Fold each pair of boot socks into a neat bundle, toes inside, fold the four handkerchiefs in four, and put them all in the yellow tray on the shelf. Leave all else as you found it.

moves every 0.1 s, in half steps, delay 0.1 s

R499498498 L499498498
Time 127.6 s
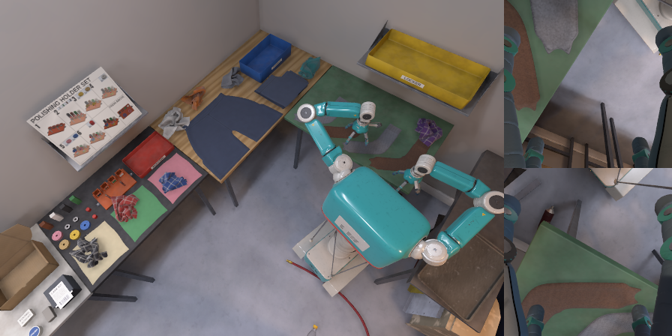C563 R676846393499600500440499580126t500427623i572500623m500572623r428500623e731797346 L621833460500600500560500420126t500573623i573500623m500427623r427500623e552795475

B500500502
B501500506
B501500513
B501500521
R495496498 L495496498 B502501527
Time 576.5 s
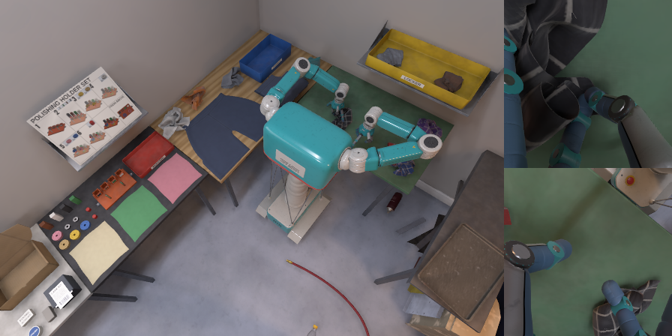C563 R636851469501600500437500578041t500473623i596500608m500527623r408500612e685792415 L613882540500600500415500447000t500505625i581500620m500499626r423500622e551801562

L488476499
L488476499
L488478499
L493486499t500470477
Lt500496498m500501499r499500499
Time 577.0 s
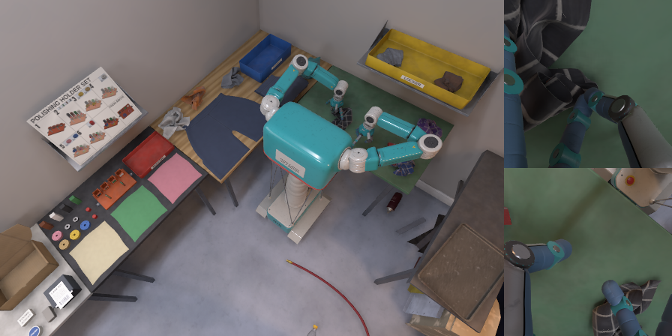C563 R636851469501600500437500578041t500473623i596500608m500527623r408500612e685792415 L610877540500600500415500447000t500505625i581500620m500498626r425500622e548797564

Lt500498498i509500494m500499497r491500495
Li512500492m500499497r486500492
Li512500491r485500491
Lt500493496i507500495m500507495r492500495
Lt500496498i503500497m500505497r498500498
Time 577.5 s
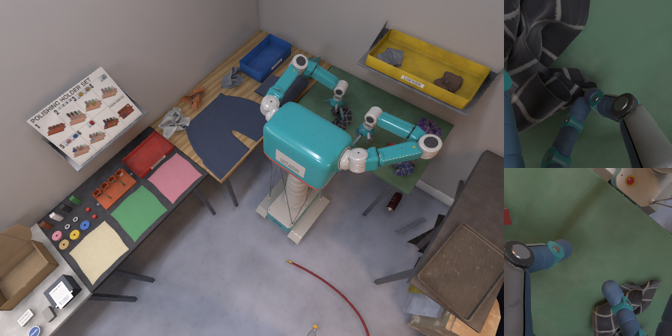C563 R636851469501600500437500578041t500473623i596500608m500527623r408500612e685792415 L610876540500600500415500447000t500505624i590500614m500494625r411500614e548797564

Lt500496498i502500498m500505497r499500499
Li501500499
Li499500501m500506497
Rt500505500m500496500 L497496499t500497498m500505497
R496498502500504500500 L496492500t500504499i500500499m500498498r498500499
R496498504500506500500t500505500m500496500 L494488501500498500500t500516500i503500497m500485500r496500497
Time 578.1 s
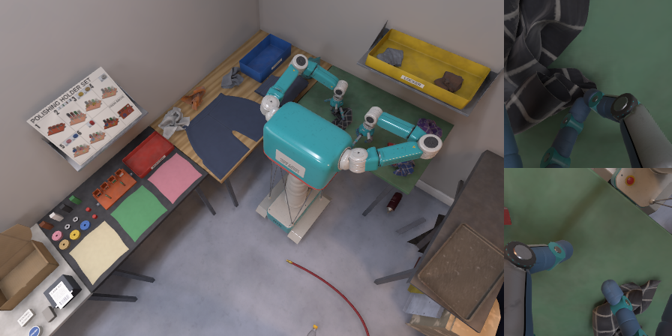C563 R636851469501600500437500578036t500476623i596500608m500525623r408500612e685792415 L610876540500600500415500447000t500505624i592500613m500495624r409500613e548797564

R493500508500512500500t500505500m500496500 L490480503500496500500t500524501i505500496m500478500r496500496
R488500513500516500500m500496500 L487472505500496500500t500518500i504500497r497500497
R484502517500522500500t500503499m500496499 L481462507500494500500r498500498
R481504521500528500500t500510495i498500502m500485494r498500498 L478458509500492500500t500502499
R480506523500530500500t500503499i500500501m500496499r496500497 L475460508500494500500m500499500
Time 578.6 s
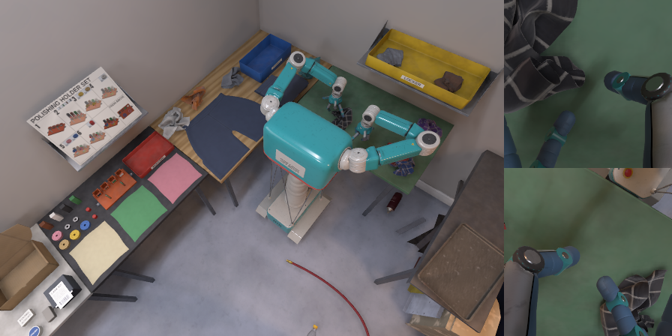C563 R634852472500600500450500587024t500482623i596500608m500519622r408500612e684793420 L607870541500600500417500444040t500527623i596500609m500474624r406500611e544793566

R480506523500530500500t500506498i498500502m500492497r498500498 L473462509498494501500t500499500r497500497
R481506525500530500500t500494503i501500500m500506503 L471466513496490497500r497500497
R481506525502530499500r497500497 L469472514495490494500
R480506523502530499500r498500498 L467476514492490493500r498500498
R480506523500530500500 L465478515491488491500
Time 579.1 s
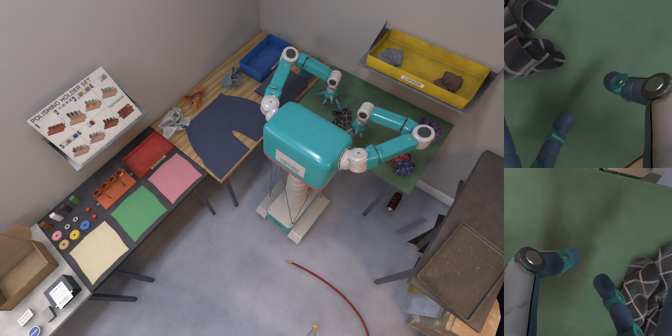C563 R629854479500600500476500597021t500482623i595500609m500517622r409500613e682795430 L599861545503600497422501438040t500527623i596500609m500473624r406500610e535787569

R482506522500530500500 L465478515491488491500
R480508523500530500500 L463480516491490491500e442488514
R480508523502528499500 L461480515491490491500r498500498
R480508523502528499500 L461482515491488491500
R482510522500530500500 L461484515490488489500
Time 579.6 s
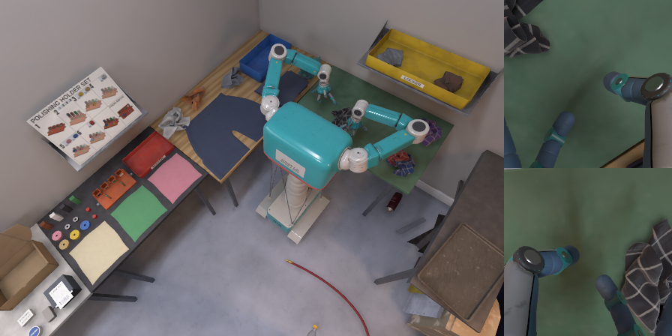C563 R624857485500600500501500600024t500481623i596500608m500519623r410500614e679796439 L591857548511599490428501430040t500526623i596500609m500473624r407500611e519785574

R482510522500530500500 L461484515490490489500r498500498
R480510523500530500500 L461484515491490491500
R480510523500530500500 L461484515491488491500
R480510523502530499500e487502527 L462482514491488491500r498500498
R480512523502530499500e483502529 L462482514490488489500
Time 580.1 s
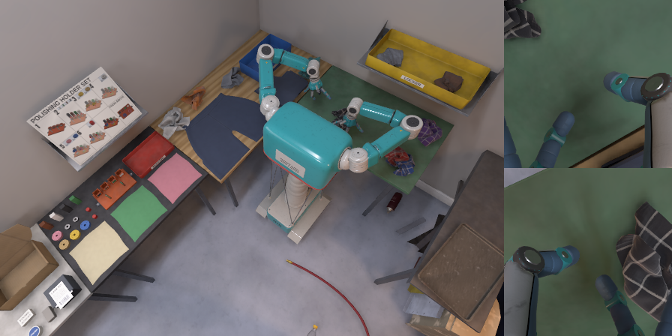C563 R619860493500600499532501595024t500481623i596500608m500519623r410500614e676799447 L580853553523596483437501422040t500526623i596500609m500473624r408500612e501785575

R480512523500530500500 L462482513488490486500r498500498
R479512522500530500500 L462482510487490484500
R479514522502530499500 L464482509487490479500
R481516521502530499500 L462484510487490478500
R479518522501528502500 L462484510487490478500
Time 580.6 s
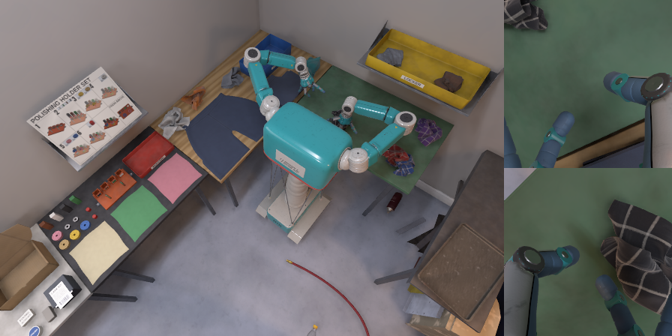C563 R614865499500600500557500582024t500481623i596500608m500519623r410500614e671801455 L571848556539589476446501416040t500526623i596500609m500473624r410500614e481787572

R480518523501528502500 L464484509487490479500
R481518521500530500500 L465484506487490479500
R481518521500528500500 L465484506487492479500
R482516518502524499500 L469486505488494481500
R487512513502518499500 L477490503491494487500
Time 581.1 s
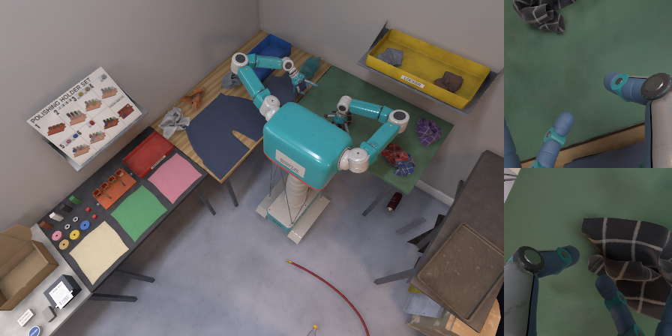C563 R609870505500600500577500564024t500481623i596500608m500519623r410500614e666805461 L562844559557576470453500412040t500526623i596500609m500473624r410500614e463787564

R493508508500512500500 L487492500496494491500
R496504504500508500500 L491494500497496495500
L496496500498500496500
hold
hold
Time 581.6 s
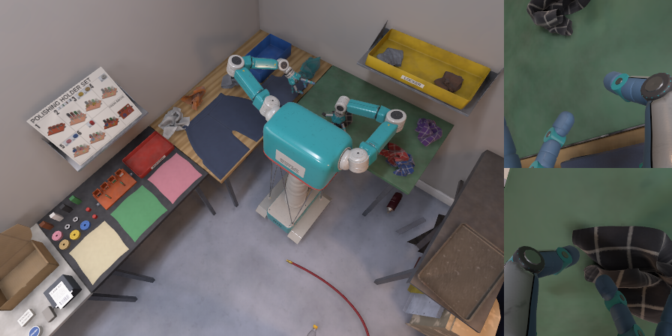C563 R607872507500600500582500557024t500481623i596500608m500519623r410500614e664807463 L559843559563571469456500410040t500526623i596500609m500473624r410500614e458787560

R497498499501500497500t500498499m500502500
R496498496504500494500
R493502495508498489500t500499500
R489506492512498485500
R488512490516500478500
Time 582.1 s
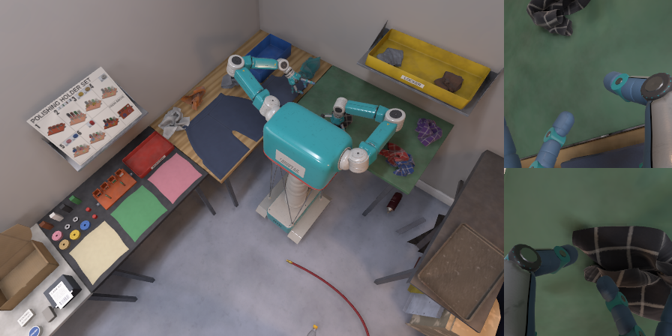C563 R607873507506600504582493557027t500479623i596500608m500520623r410500614e663806464 L559843559563571469456500410040t500526623i596500609m500473624r410500614e458787560

R488516490519500475500
R489522492517500476500e467496528
R491526496513500482500
R494528496
R496526497501500497500
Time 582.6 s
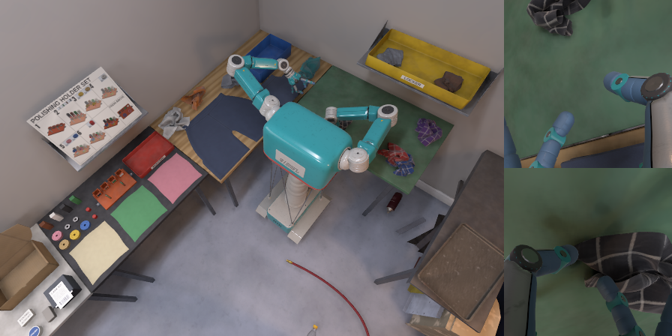C563 R604879505525595518578470555027t500480623i596500608m500520623r410500614e656805471 L559843559563571469456500410040t500526623i596500609m500473624r410500614e458787560

R499518498
R499512498
hold
hold
hold
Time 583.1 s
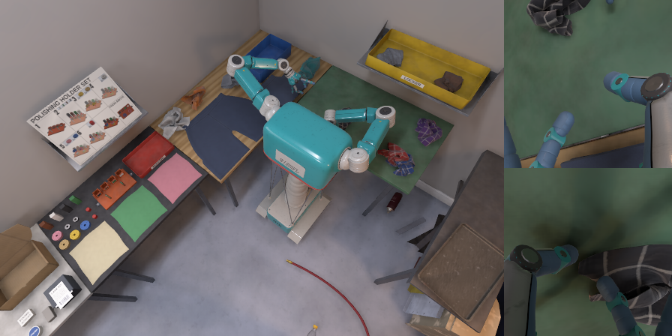C563 R604883505525595517578469555027t500480623i596500608m500520623r410500614e655809471 L559843559563571469456500410040t500526623i596500609m500473624r410500614e458787560

R501498502t500505500m500496500r494500495
R504498503
R505500502t500505500m500495500
R505500502t500505500m500495500r497500497
R504498503t500505500m500495500
R504498503t500505500m500495500
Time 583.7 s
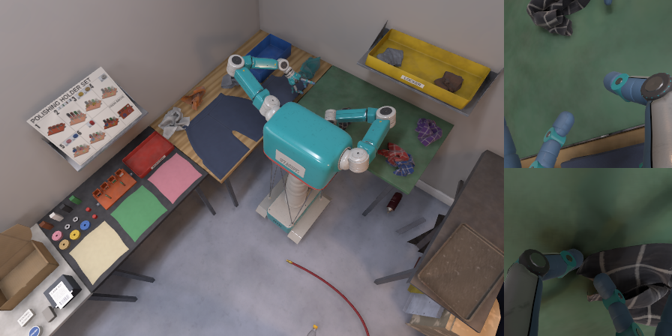C563 R605883506525595517578469555016t500486623i596500608m500516623r405500610e655809471 L559843559563571469456500410040t500526623i596500609m500473624r410500614e458787560

R504498503t500505500m500495500
R504500503t500505500m500495500
R504500503t500505500m500495500
R504500503t500505500m500494500
R503498501t500505500m500494500
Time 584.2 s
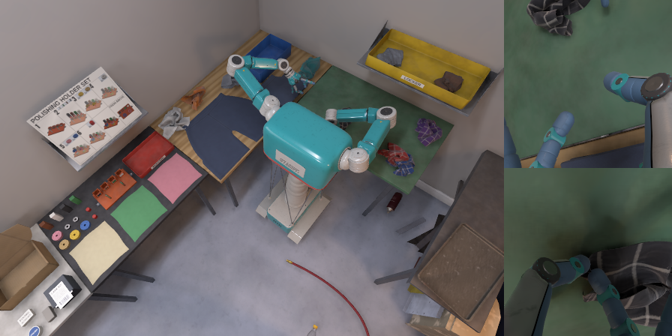C563 R606884507525595517578469555002t500494623i596500608m500509624r407500611e656809471 L559843559563571469456500410040t500526623i596500609m500473624r410500614e458787560

Rt500506499m500492501
Rt500507499m500491500
Rt500510495i499500501m500486492
Rt500520487i496500503m500469480r499500500
Rt500528478i495500504m500456466r502500502
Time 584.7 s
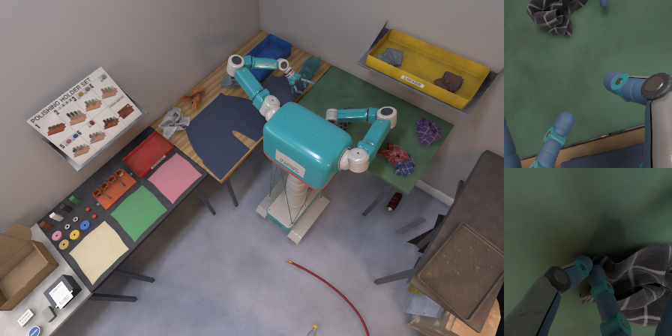C563 R607884507525595517578469555000t500496626i596500609m500508628r407500611e656809470 L559843559563571469456500410040t500526623i596500609m500473624r410500614e458787560

Rt500529477i495500504m500453463r505500504
Ri495500504m500454462r505500504
Ri495500504r506500504
Ri494500504
Ri494500504r503500502
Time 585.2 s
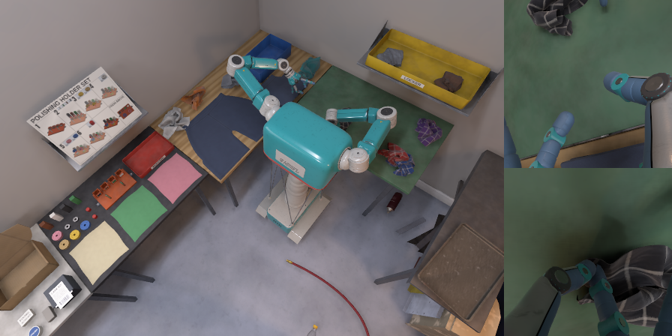C563 R607884507525595517578469555000t500500623i589500614m500507628r412500615e656809470 L559843559563571469456500410040t500526623i596500609m500473624r410500614e458787560

R499498498i494500504r505500503
R500494500i494500503r505500503
R500488500i494500503
R501480502i495500503r503500502
R502474504i496500502r503500501
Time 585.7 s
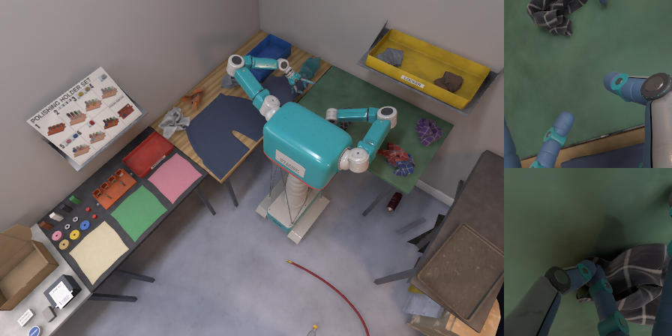C563 R607883507525595517578469555000t500500623i581500619m500507628r418500619e656808470 L559843559563571469456500410040t500526623i596500609m500473624r410500614e458787560

R504470504r502500501
R504468504
R504466504i499500500r502500501
R504472503e503480496
Re500484500
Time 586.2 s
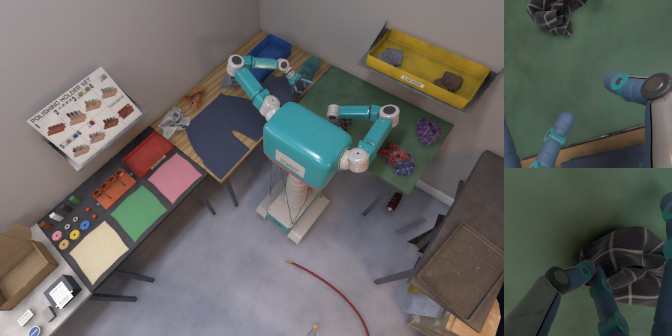C563 R608875508525595517578470555000t500500623i576500622m500507628r421500621e657804469 L559843559563571469456500410040t500526623i596500609m500473624r410500614e458787560

Le500500500
Rr501500500
hold
Rr501500500
hold
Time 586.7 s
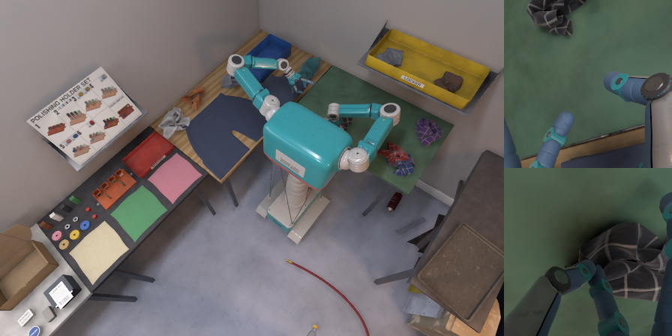C563 R608874508525595517578469555000t500500623i575500622m500507628r424500622e657801469 L559843559563571469456500410040t500526623i596500609m500473624r410500614e458786560

Rt500523481i501500500m500457464
R499496498500496500500t500508491i508500496m500474480r492500496
R499494498498490501500t500487499i513500493m500499492r488500494
R500494500497486504500t500478500i517500489m500520497r483500489
R500492500496480504500t500475501i513500491m500526497r487500491
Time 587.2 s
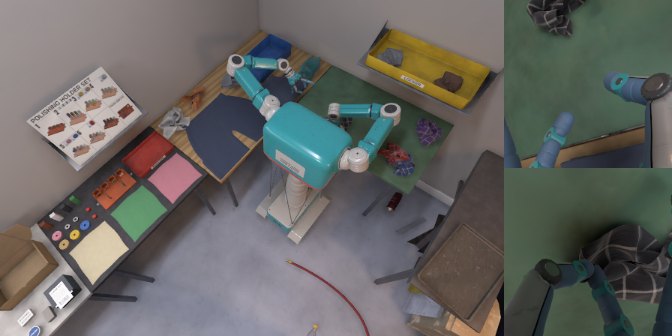C563 R608874509524596518575470559000t500493621i585500617m500506624r415500617e658801469 L559843559563571469456500410040t500526623i596500609m500473624r410500614e458786560

R499492498494472505500t500482501i509500493m500521499r491500493
R499492498494468505500t500493500m500509499r495500496
R501492497492466506500
R501492497492466506500m500499501
R502492499492466506500
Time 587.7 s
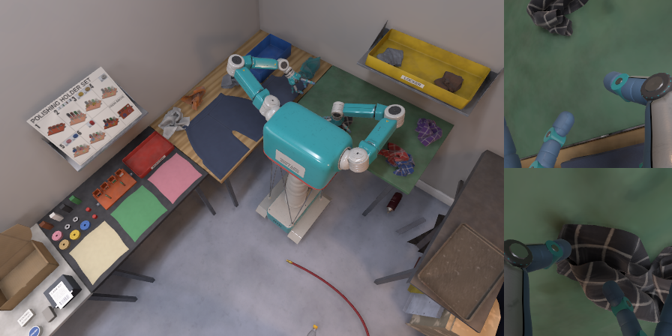C563 R608872508514598517558478579042t500473623i596500609m500528622r404500609e661800466 L559843559563571469456500410040t500526623i596500609m500473624r410500614e458786560

R500494500492466506500
R500496500491466504500
R499496498493464504500
R501496497494464501500
R502498499493464499500
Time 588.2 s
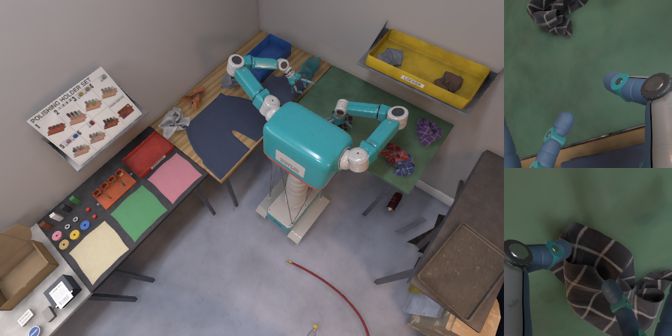C563 R608871508505599513533486593040t500473623i596500609m500527623r404500609e664800463 L559843559563571469456500410040t500526623i596500609m500473624r410500614e458786560

R500498500493464499500
R500498500494466501500
R499498498494466501500
R499498498493464499500
R500498500495464498500
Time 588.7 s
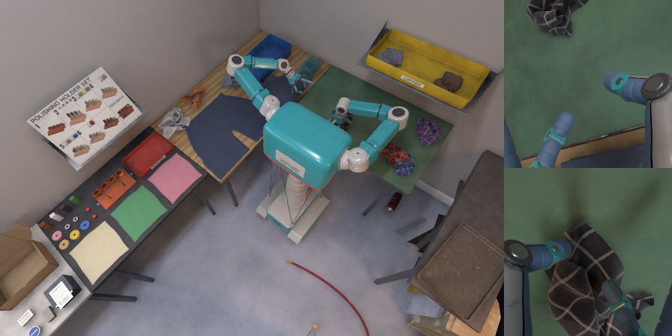C563 R608872508501600508501492600040t500473623i596500609m500526623r404500609e665800462 L559843559563571469456500410040t500526623i596500609m500473624r410500614e458786560

R500498500495464498500
R501498497493466499500
R499498498494468501500
R500498500496472500500
R500500500497478499500
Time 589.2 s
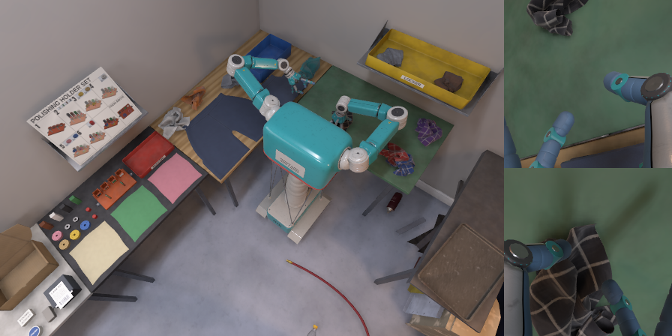C563 R609872508500600502466498594040t500473623i596500609m500526623r404500609e664800463 L559843559563571469456500410040t500526623i596500609m500473624r410500614e458786560

R499498498497486499500
hold
R499498498500498500500
hold
hold
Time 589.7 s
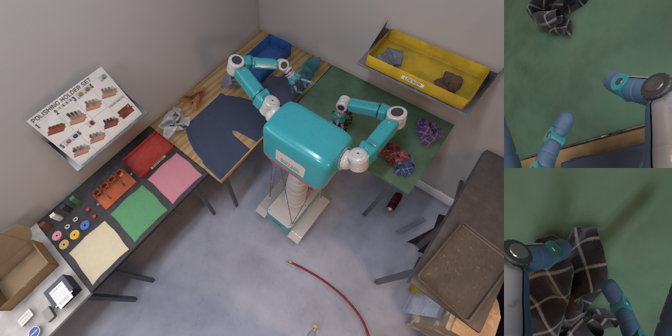C563 R609872508500600501458499591040t500473623i596500609m500526623r404500609e663801464 L559843559563571469456500410040t500526623i596500609m500473624r410500614e458786560

hold
R499508498
R500520496
R499538494
R499550494498500501500
R499546494t500501501e497524504
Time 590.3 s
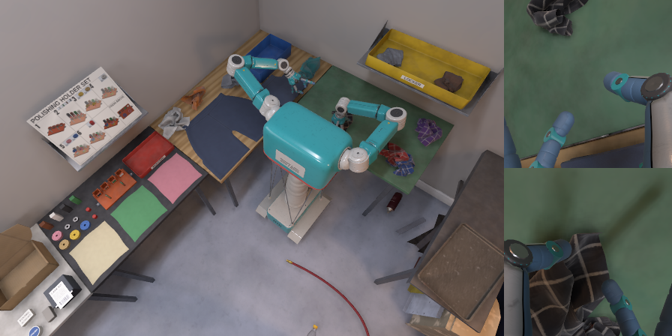C563 R609875508500600501458499591040t500473623i596500609m500526623r404500609e663804464 L559843559563571469456500410040t500526623i596500609m500473624r410500614e458786560

R500530496
R501512497
hold
R499498498
hold
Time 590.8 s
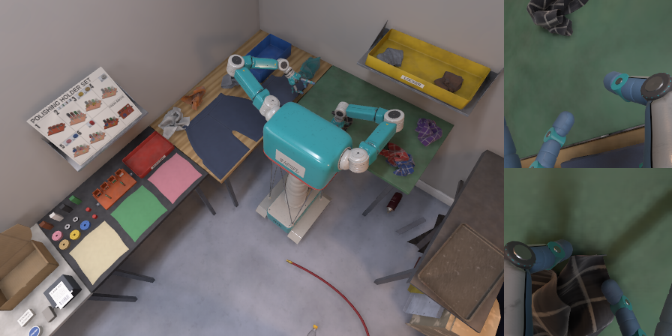C563 R609884507500600500458500591039t500474624i596500609m500526623r404500609e663808464 L559843559563571469456500410040t500526623i596500609m500473624r410500614e458787560

hold
R499500498
R499502498
R499502498
R499502498m500501500
hold
R499504498
hold
Rm500502501
R499502498t500499500
Rt500499499
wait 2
Rt500503500m500498501
R501502497500498500500m500497501
R499502498499494498500t500504501m500496501
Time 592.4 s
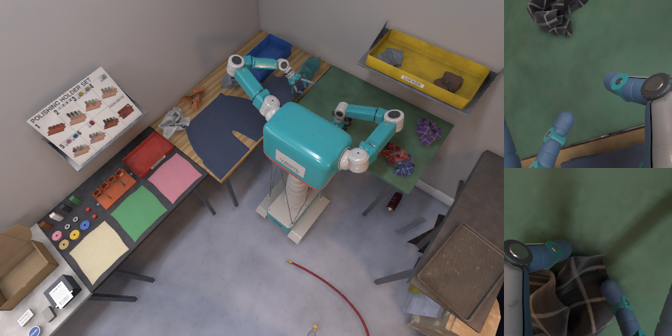C563 R609885507500600500458500591039t500473623i596500609m500525622r404500609e663808464 L559843559563571469456500410040t500526623i596500609m500473624r410500614e458787560

R500502500497494499500t500504501m500496501
R500502500497494499500t500504500m500496500
R500502500500494500500t500505500m500496501
R501502502500492500500t500505500m500496501
R501502502500492500500t500505500m500496501
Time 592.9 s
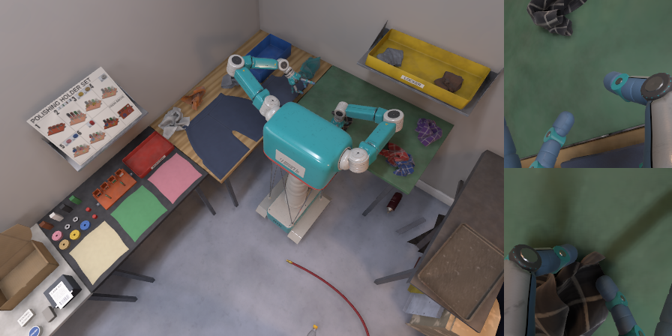C563 R609885507500600500453500588026t500480623i596500609m500519623r404500609e663808465 L559843559563571469456500410040t500526623i596500609m500473624r410500614e458787560

R501502502499494498500t500505500m500496500
R500500500499494498500t500505500m500496500
R500500500500494500500t500505500m500496501
R501502502500492500500t500505500m500496501
R501502502500492500500t500505500m500496501
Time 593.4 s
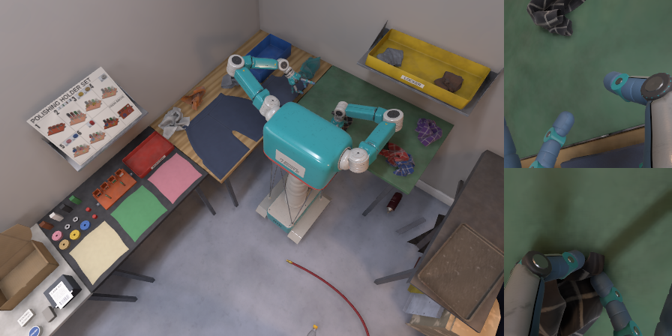C563 R609885508500600500448500586012t500487623i596500609m500513623r404500609e662808465 L559843559563571469456500410040t500526623i596500609m500473624r410500614e458787560

R501502502497494499500t500505500m500496500
R501502502497494499500t500505500m500496500
R500502500500496500500t500506499m500495500
Rt500506499m500495501
R500502500t500505498m500496498
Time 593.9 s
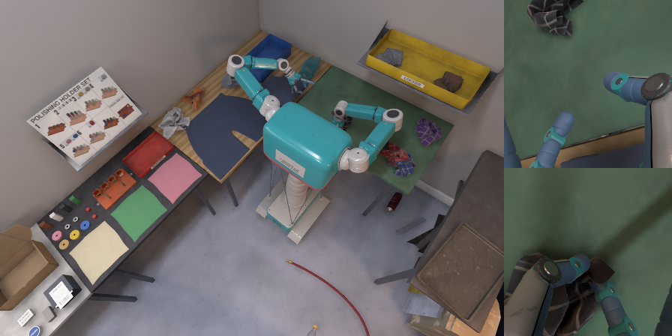C563 R609884508500600500443501582000t500493624i596500609m500507624r404500609e662808465 L559843559563571469456500410040t500526623i596500609m500473624r410500614e458787560

R502502499t500511494i497500502m500488493r502500501
Rt500516491i495500504m500482488r505500504
Rt500516491i495500504m500480488r505500504
R499500498i495500504r505500504
Ri495500504r505500504
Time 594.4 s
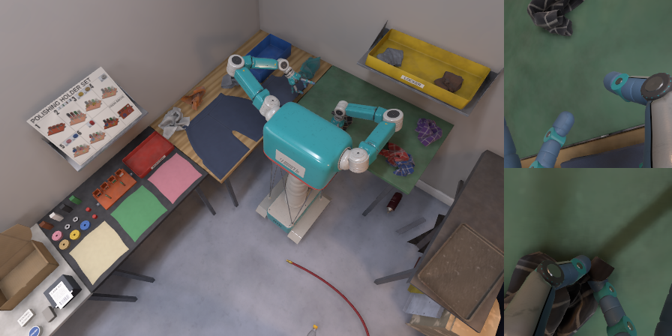C563 R609884509500600500443500582000t500494624i592500612m500506624r408500612e662808465 L559843559563571469456500410040t500526623i596500609m500473624r410500614e458787560

Ri494500504r505500504
Ri494500504r506500504
Ri494500504r506500504
Ri494500503r505500503
Ri494500503r505500503
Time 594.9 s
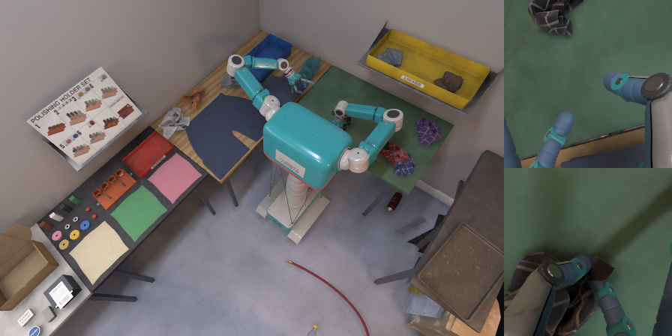C563 R609884508500600500443500582000t500494625i584500618m500506624r415500617e662808465 L559843559563571469456500410040t500526623i596500609m500473624r410500614e458787560

Ri495500503
Ri495500502r504500502
hold
hold
Rr503500501
